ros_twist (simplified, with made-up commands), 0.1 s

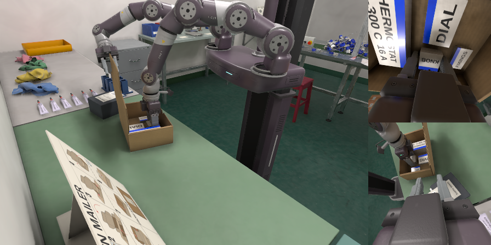R 582 -225 199, -4 77 -64, 100 0 -7, 36. L 463 -8 21, 0 0 -100, 0 -100 0, 56. Base. Camera 678 839 545, -34 -79 -51, -92 38 2

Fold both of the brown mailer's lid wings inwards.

right_twist: {linear: {x: 0.000, y: 0.000, z: 0.000}, angular: {x: 0.00, y: 0.00, z: 0.00}}
right_gripper: {position: 0.036}
left_twist: {linear: {x: -0.004, y: 0.003, z: 0.203}, angular: {x: -0.24, y: -0.49, z: 0.00}}
left_gripper: {position: 0.056}
cmd_vel: {linear: {x: 0.000, y: 0.000}, angular: {z: 0.00}}
